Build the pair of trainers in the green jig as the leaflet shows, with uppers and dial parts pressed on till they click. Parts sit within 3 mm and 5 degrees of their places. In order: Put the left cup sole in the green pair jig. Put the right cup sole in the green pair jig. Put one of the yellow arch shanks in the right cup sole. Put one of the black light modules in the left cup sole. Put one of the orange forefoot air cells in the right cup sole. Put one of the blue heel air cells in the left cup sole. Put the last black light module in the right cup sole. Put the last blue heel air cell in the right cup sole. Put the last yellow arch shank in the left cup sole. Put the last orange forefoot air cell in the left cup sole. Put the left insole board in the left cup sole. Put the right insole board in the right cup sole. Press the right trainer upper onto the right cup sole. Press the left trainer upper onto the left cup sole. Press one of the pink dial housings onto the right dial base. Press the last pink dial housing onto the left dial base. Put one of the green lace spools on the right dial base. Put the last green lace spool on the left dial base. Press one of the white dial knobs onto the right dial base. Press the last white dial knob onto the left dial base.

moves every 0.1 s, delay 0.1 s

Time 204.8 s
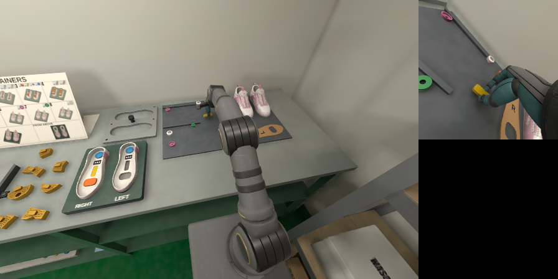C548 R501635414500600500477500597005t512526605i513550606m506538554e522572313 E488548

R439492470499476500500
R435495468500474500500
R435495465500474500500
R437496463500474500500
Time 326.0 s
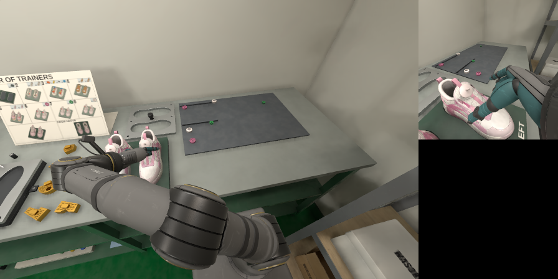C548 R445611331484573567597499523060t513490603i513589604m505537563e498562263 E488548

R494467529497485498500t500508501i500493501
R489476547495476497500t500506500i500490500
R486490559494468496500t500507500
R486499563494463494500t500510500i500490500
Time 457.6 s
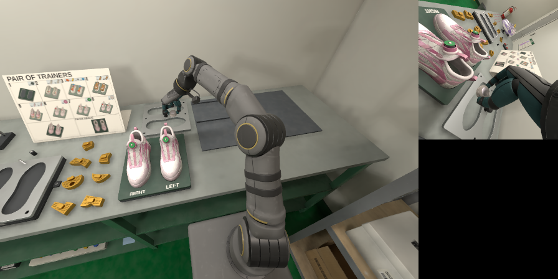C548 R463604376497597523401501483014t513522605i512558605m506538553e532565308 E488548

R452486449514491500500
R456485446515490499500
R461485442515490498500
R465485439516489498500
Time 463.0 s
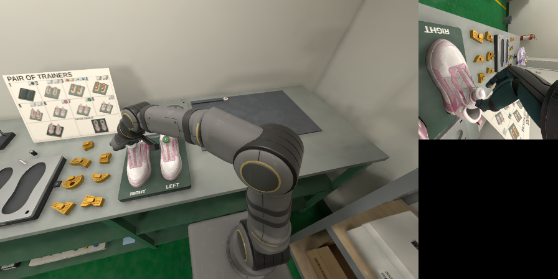C548 R432609337488580559410516459021t513516605i512563605m505536562e527552283 E488548

Rt500503500i500497500
Rt500509500i500492500
Rt500512500i501488500
Rt500509500
Rt501510497i502490497m500500499
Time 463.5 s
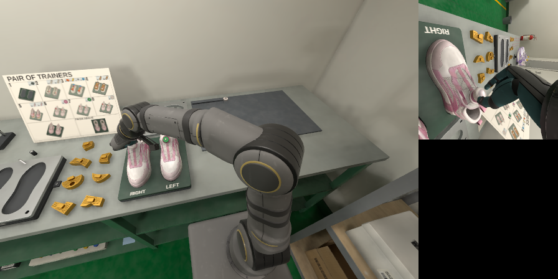C548 R432609337488580559410516459006t513526605i513553605m505536562e527552283 E488548

Rt500501500i500498500m500501500
Rt500504499i500496499
Rt501516494i502484494m500500499
Rt499499501i499501501m500500501
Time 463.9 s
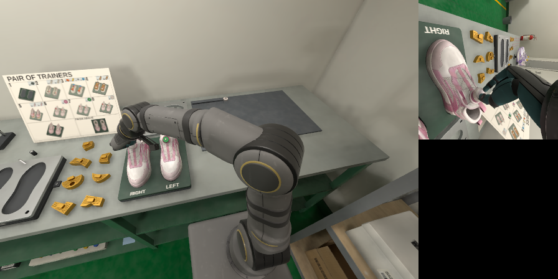C548 R432609337488580559410516459000t513533603i514545603m505537562e527552283 E488548

Rt500505499i500496499m500499500
Rt500498501i500502501m500500497
R500501502t500497501i499504501m500500501
R500503503m500500501
R500505504
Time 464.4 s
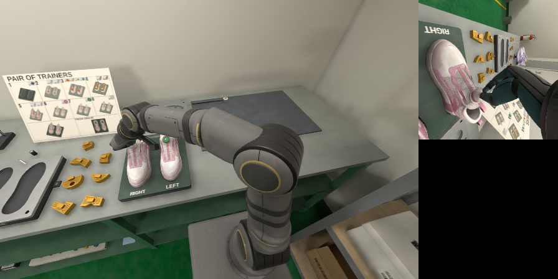C548 R432609337488580559410516459000t513532604i514547604m505537561e527553283 E488548

R500508505t500497501
R500510506
R500512507t500497501i499504502
Ri499505502
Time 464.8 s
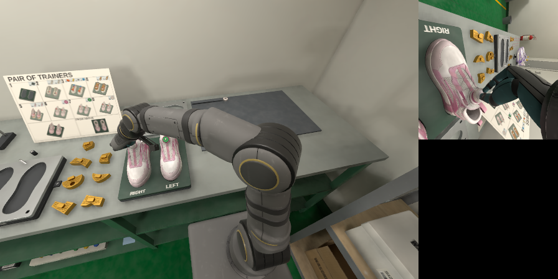C548 R432610338487580559410516459000t512531604i514547604m505537562e526553284 E488548

R500510507499500500500t501496501
R501505505i499507502
R502499503t502494501i499510501
R502494499t502487501i498517501
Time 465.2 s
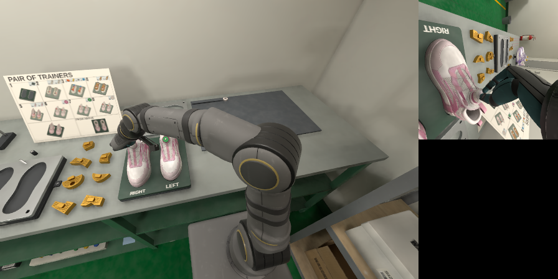C548 R432609337487580559410516459000t512530604i514547605m505537562e526553284 E488548

R502489496t502481500i499523500
R502490494t500490500i499515500
Rt499497500i500502500
Rt499502500i500495500
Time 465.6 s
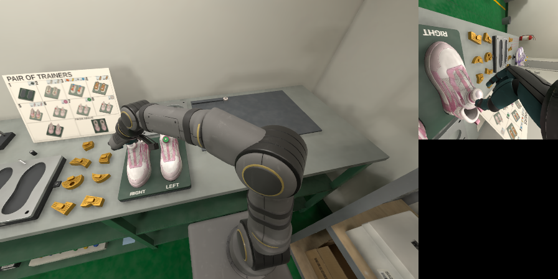C548 R433606336487580559410516459024t513515605i512567605m505537562e527552281 E488548

hold
hold
R501490498
R502483495
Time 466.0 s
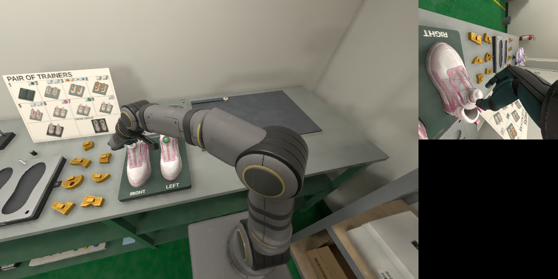C548 R433606335487580559410516459019t513517605i512562605m505536562e527552280 E488548

R502484495
hold
R501497501
hold
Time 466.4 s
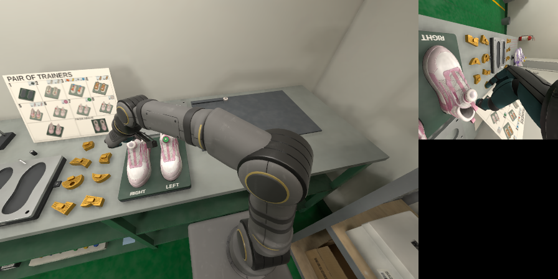C548 R433602334487580559410516459019t513517605i512562605m505536562e528551279 E488548

hold
B500499500
B501491500
B502477500
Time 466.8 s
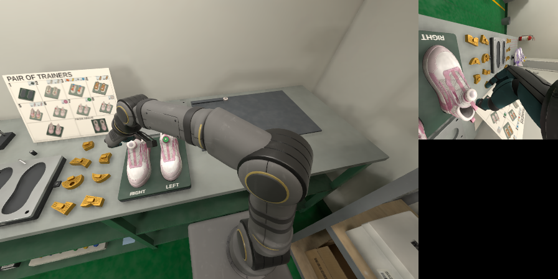C548 R433602334487580559410516459019t513517605i512562605m505536562e528551279 E488548

B504462500
B505451500
B505447500
B505449499
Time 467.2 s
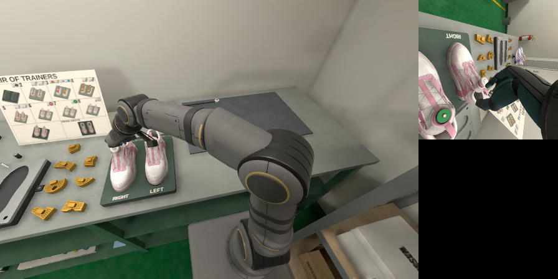C548 R433602334487580559410516459019t513517605i512562605m505536562e525551277 E488548

B504457499
B503470500
B502486500
hold
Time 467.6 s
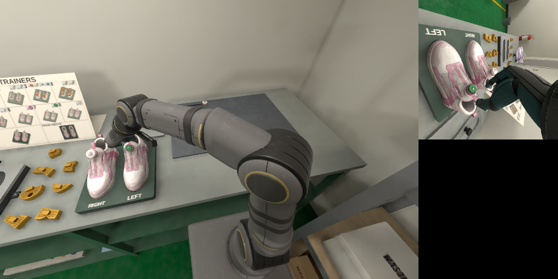C548 R433601334487580559410516459019t513517605i512562605m505536562e526552278 E488548

hold
R500500500
hold
hold
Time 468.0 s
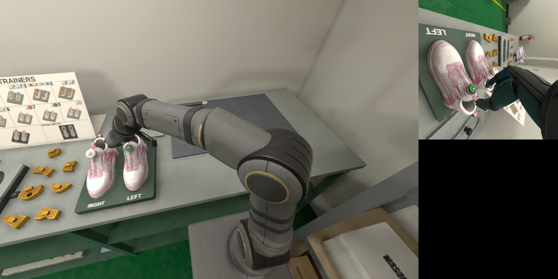C548 R433602334487580559410516459019t513517605i512562605m505536562e528551279 E488548

R501491503499501501500
R502483507497504502500t500499500i500501500
R504486521492513505500
R506497535486523508500t500498500i500502500
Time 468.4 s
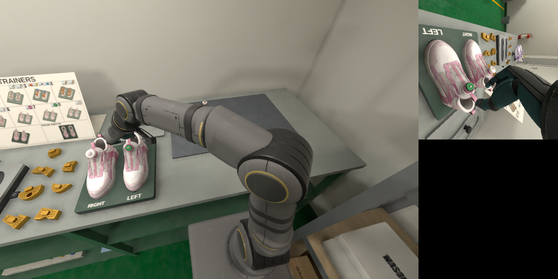C548 R433598335488581557409514461020t513517605i513562605m505536562e528551279 E488548

R508508546483529511500i500501500
R509512549482531512500t500498500i500501500
R511514551482532513500i500501500
R512515551482532513500t500498500i500502500
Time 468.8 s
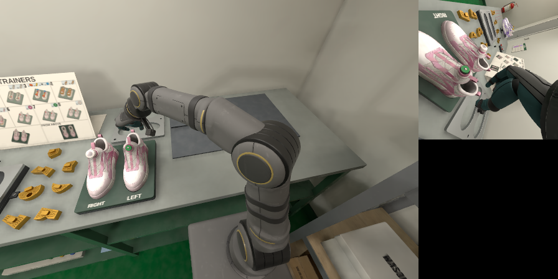C548 R436601351494591542400497494022t513515605i513564605m505536562e527554286 E488548

R515515553483532514500i500501500
R517515553483531515500
R520515555484531516500
R522516556485531516500
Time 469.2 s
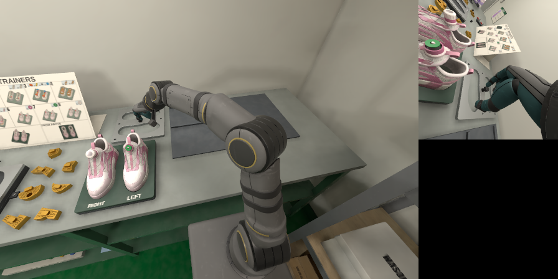C548 R442607371490597521410482540024t512514605i513565605m505536562e525558297 E488548

R524516557486532517500
R527516557486532517500
R532516557487532518500
R536516558488531519500
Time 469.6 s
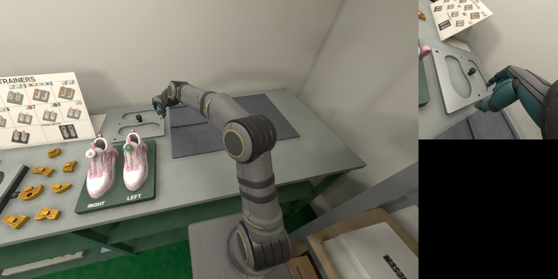C548 R449613389477597511434477572024t512514605i513565605m505536562e524562303 E488548

R540516558489531519500
R542516558490532519500
R545517556490532520500
R549517555491531520500
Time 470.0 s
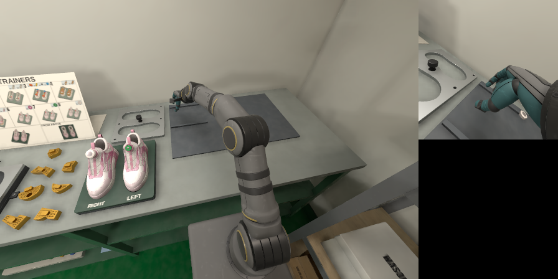C548 R465619412456589510478479595024t512514605i513565605m505536562e525571313 E488548

R554517553492531520500
R557516550494530520500
R558516548495530520500
R558516546495529519500
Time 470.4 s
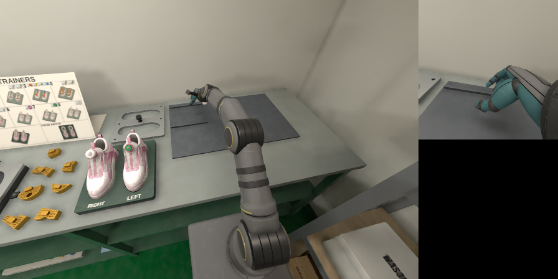C548 R481624429443579520515486598024t513514605i513565605m505536562e526578318 E488548

R553519542495526517500
R545522536496522515500
R529523523498515510500
R514521510
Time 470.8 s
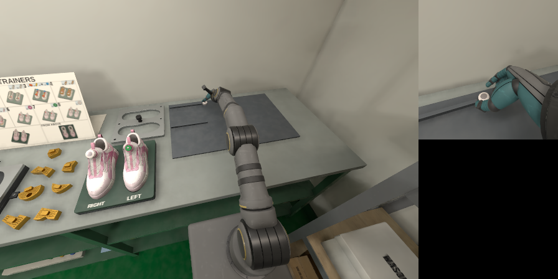C548 R499631444435568534546499589024t513514605i513565605m505536562e528590326 E488548

R504513502
hold
R500501500
hold
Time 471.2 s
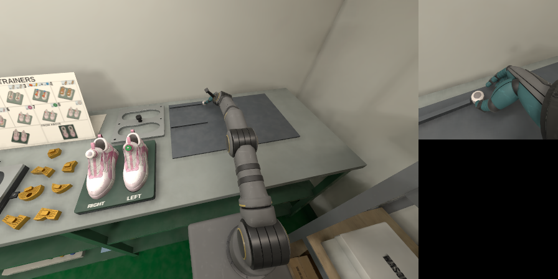C548 R501636445435567537549500587024t513514605i513565605m505536562e529595327 E488548

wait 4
R500499499
hold
hold
hold
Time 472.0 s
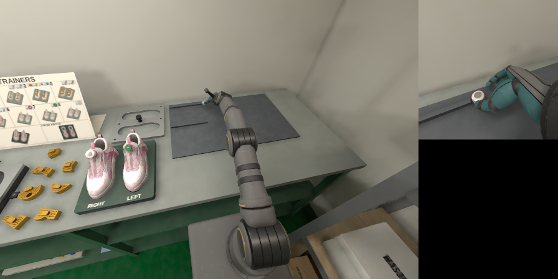C548 R501635445435567537549500587024t513514605i513565605m505536562e529594327 E488548

R498503501
R495505502
R493508503
R493507503
R493508504
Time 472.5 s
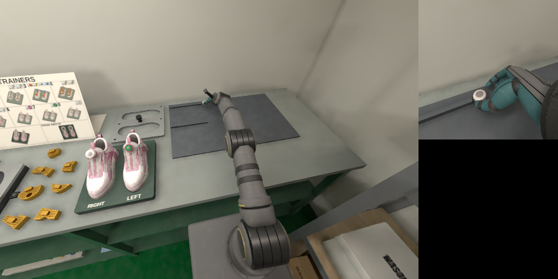C548 R499638446435567536549500587024t513514605i513565605m505536562e527598328 E488548

R494507504
hold
R499502501
R500500500
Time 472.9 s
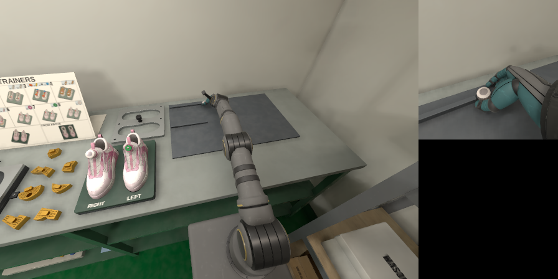C548 R497640447435567536549500587024t513514605i513565605m505536562e526602329 E488548

Rt500503500i500497500
Rt500506500i500495500
Ri500495500
Rt500505500i500494500
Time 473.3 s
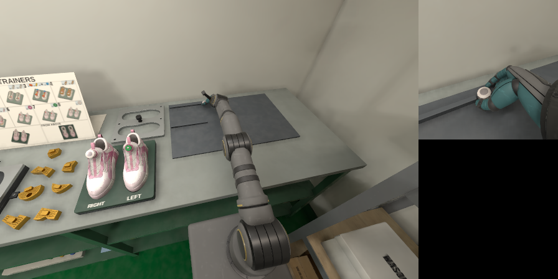C548 R497640447435567536549500587018t513518605i513561606m505536562e526602329 E488548

Rt500505500i500494500
Ri500494500
Rt500502499i501497499
Rt500506498i501493498m500500498
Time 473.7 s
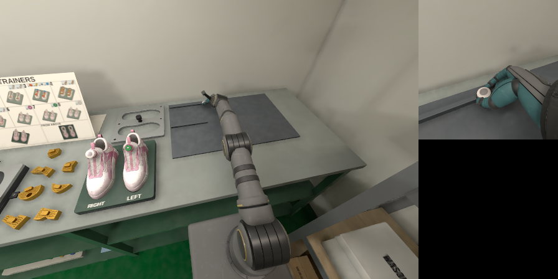C548 R497640447435567537549500587015t513520605i513558606m505536562e526602329 E488548

Rt500507498i501493498m500500497
Rt500505499i500496499
Rt500504499i500497499m500500497
hold
Rm500500498
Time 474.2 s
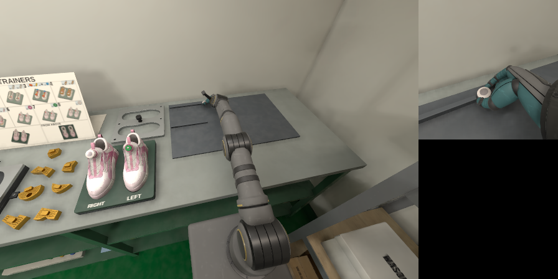C548 R497640447435567536549500587014t513520604i513557605m505537559e526602329 E488548

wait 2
R500497500
R500492499
R496480495500498499500
R490469490501494498500
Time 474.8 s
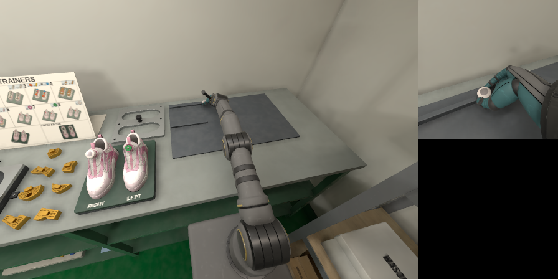C548 R497637447435567536549500587014t513520604i513558605m505537557e526600328 E488548

R475467477502487496500
R461472464503481494500
R451478455503476492500
R447480452504475491500
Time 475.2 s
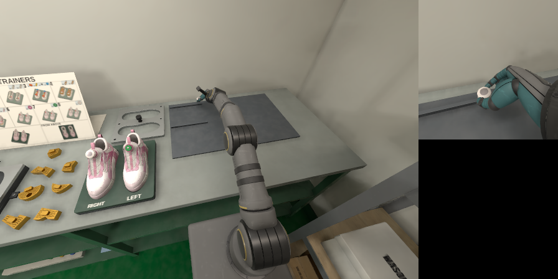C548 R485627436434570525530494595014t513520604i513558605m505537557e527585323 E488548

R447481451504474491500t501505499i501495499
R447481450504473492500t501506499i501494499m500500499
R451481448504473492500t501507499i501493499m500501498
R454480445505473492500m500500498
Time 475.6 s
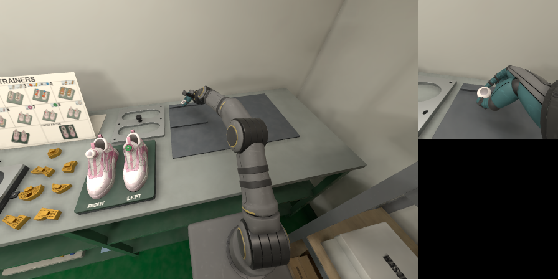C548 R468622420436576511502488599014t513520604i513557605m505537557e528577318 E488548

R458480442506472492500t500508498i500492498m500500498
R462480439507472493500i501492498m500500498
R464480438507472494500
R465480437507472494500
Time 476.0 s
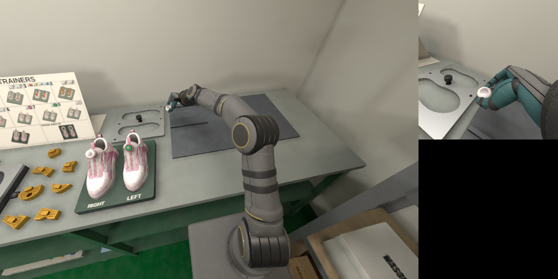C548 R453615398442582497468481593014t513521604i513557605m505537554e530569312 E488548

R467480436508471494500
R471480435509471494500
R476479433509470495500
R480478432509470496500
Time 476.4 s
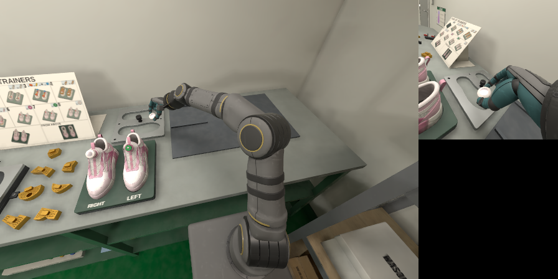C548 R442608374452587487436476573014t513521604i513557605m505537554e533563305 E488548

R484478431509469497500
R486479431510469498500
R487484434510470498500
R488491442509473498500
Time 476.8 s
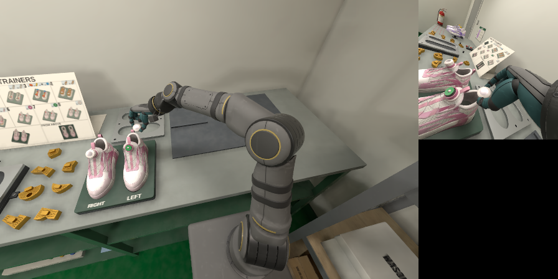C548 R435601346463591482412471537014t513521604i513557605m505537554e535557296 E488548

R492502464505482498500
R496509486502491499500
R499509499t501506499i500494498m500501499
Rt501504500i500496499m500501500
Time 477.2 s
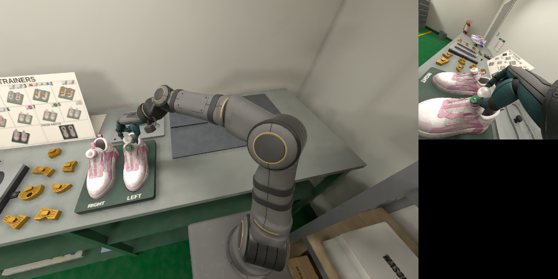C548 R433602337467593481407471521014t513521604i513557605m505537554e535557296 E488548

R501501501t501503500i500497500m500500502
R501500501m500499503
hold
hold
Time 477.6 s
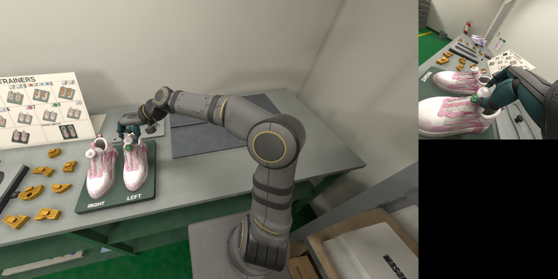C548 R433603338467593481407471521015t514520604i512558606m505537555e535557297 E488548

hold
R501499501
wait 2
R499504499500500501500
R497509496
R495513494
R494513494
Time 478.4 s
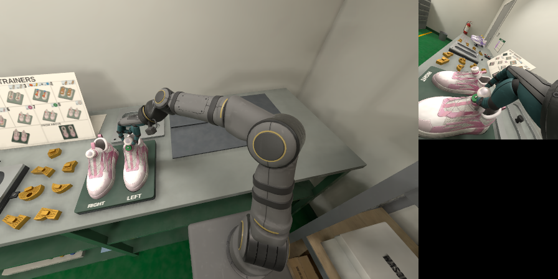C548 R433604337467592481407471521015t514520604i513558606m505537556e535558297 E488548

R495512496499500501500
R496512498
R497510501
R499508504
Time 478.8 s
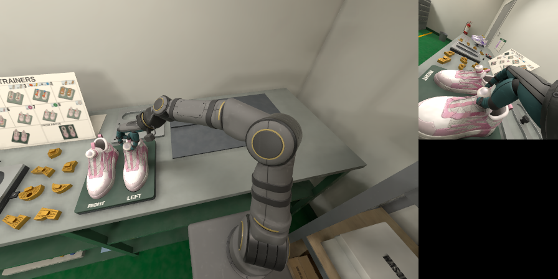C548 R431609335466592481407470521015t514520604i513558606m505537556e535559299 E488548

R500504504
hold
hold
hold
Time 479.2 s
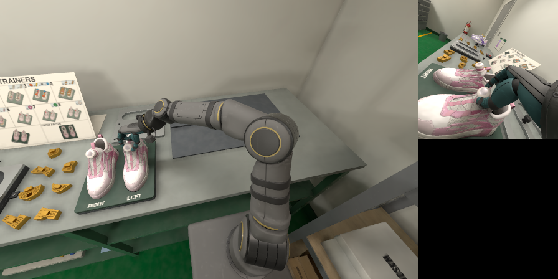C548 R430611336466592480407470521015t514520604i513558606m505537556e535560301 E488548

Rt499502500i500498500
Rt500501500i500501500
Rt500499500
Rt500498500i500502500
Rt500497500i500502500
Rt500497500i500503500
Ri500504500m500500502
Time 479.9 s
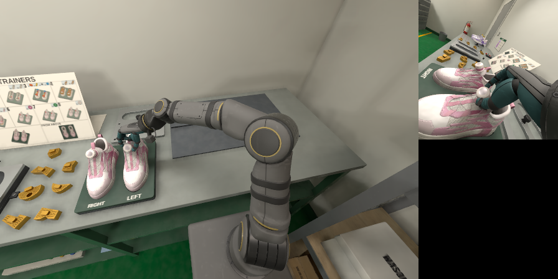C548 R430611336466592480407470521018t514518605i513560606m505537556e535560301 E488548

Rm500500504
Rt499499500m500500505
Rm500500504
hold
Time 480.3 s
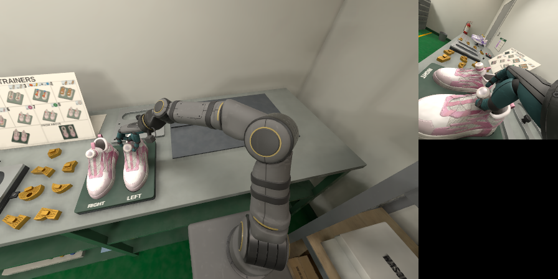C548 R430611336466592480407470521022t513516605i513564606m505537560e535560301 E488548

Ri500499500
R501498499m500500501
R502496497
R502493496
R502492495501500500500
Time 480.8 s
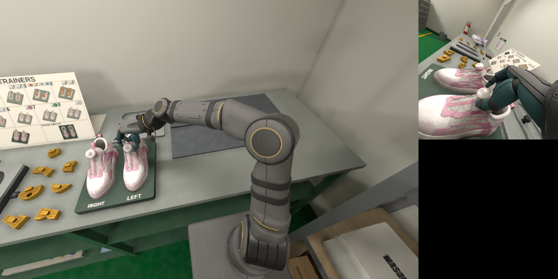C548 R431610335466592481407470521022t513516605i513563606m505537562e535559300 E488548

R502493496
hold
hold
hold
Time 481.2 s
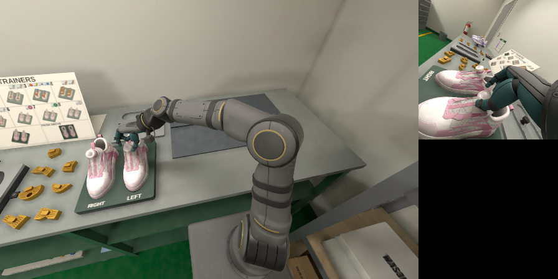C548 R431608334466592481407470521022t513516605i513563606m505537562e535558298 E488548

Rt500503500i500495500
Rt500509500i500489500
Rt500512500i501487500
Rt500511500i501492500
Rt500504499i500495499
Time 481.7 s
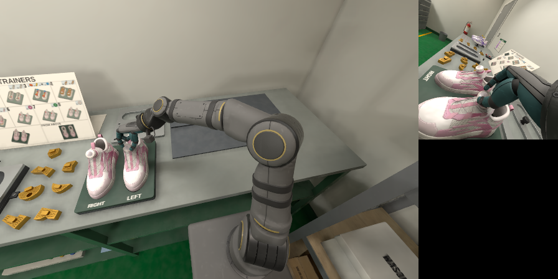C548 R431608334466592481407470521005t513526605i513551606m505537562e535558298 E488548

Ri500497499
Rt500502500i500499500
R500502501
R500505502
R499507503
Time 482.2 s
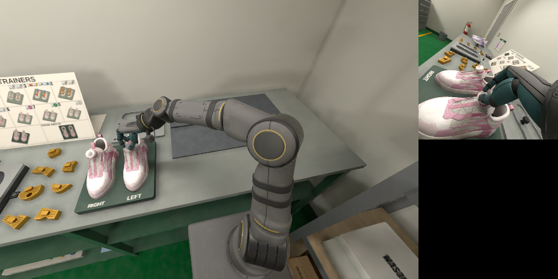C548 R431609334466592481407470521002t513529605i513549606m505537562e535558298 E488548

R500509504
R499511505i499500499
R499512506t498502499
hold
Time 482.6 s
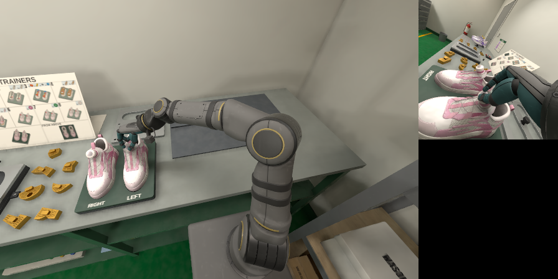C548 R430609335465592481407469520002t514528605i514549606m505537562e535559300 E488548

R500511505
R500506503t498504499
R501500500t499507498i500497499
R502494497t499503499i499500500
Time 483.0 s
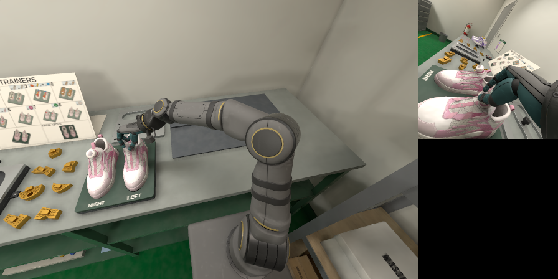C548 R430609335465592481407469520003t514528605i514550605m505537562e535559300 E488548

R502490494t499495500i499507501
R502490494t499488500i499512501
hold
Rt500492500i500506500
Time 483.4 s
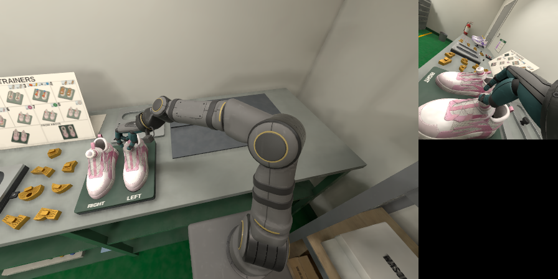C548 R431607333466592481407470521008t513525604i513555605m505537562e536557296 E488548

hold
hold
R507487497t500498500i500502500
R515474495t500498500
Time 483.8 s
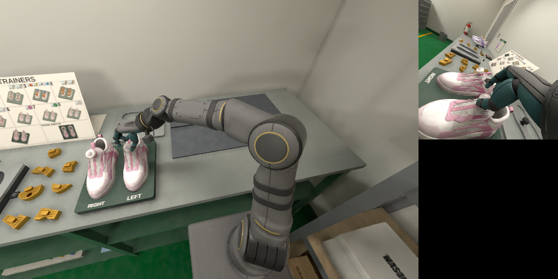C548 R431607333466592481407470521018t513518604i513561605m505537562e536557296 E488548

R530467495t500493500i500507500
R540468497t500498500i500502500
R542475498t500493500i500506500e490486448
R535482498t500491500i500509500e463491442
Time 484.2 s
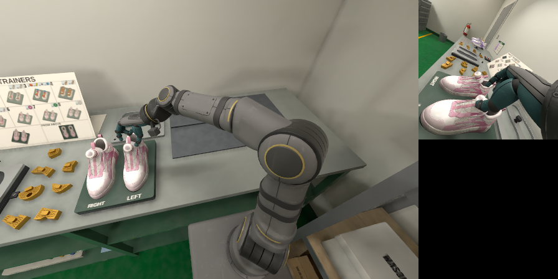C548 R442595331466592482407469521025t512513604i513565605m505537562e537551280 E488548

R529487499t500491500e453498450
R529484499t500499500i500501500e461502462
R538478499t500496500i500503500e475504472
R542476499t500492500i500508500e485503480
